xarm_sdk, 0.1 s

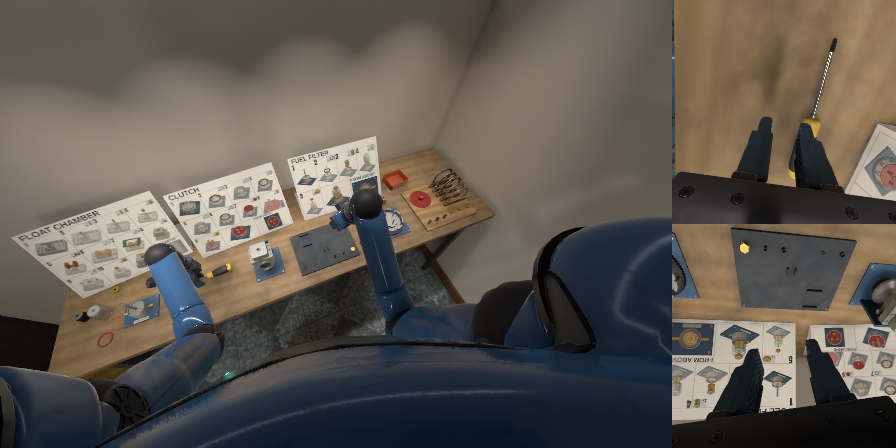R 493 -111 302, 43 17 -89, -42 91 -4, 45. L 480 435 82, 1 0 -100, 97 25 0, 26. Base. Camera 99 -14 914, 53 -11 -84, -21 -98 0
right.set_servo_cartesian([493.2, -111.3, 302.1, -177.7, 27.4, -153.9])
right.set_gripper_position(410)
left.set_servo_cartesian([480.3, 435.2, 81.9, 179.7, 0.1, 104.4])
left.set_gripper_position(237)
base.move(0.0, 0.0, 0.0)

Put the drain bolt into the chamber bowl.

right.set_servo_cartesian([497.5, -124.8, 253.3, -177.5, 22.2, -151.0])
right.set_gripper_position(379)
left.set_servo_cartesian([449.0, 418.1, 113.8, 179.9, 0.2, 104.4])
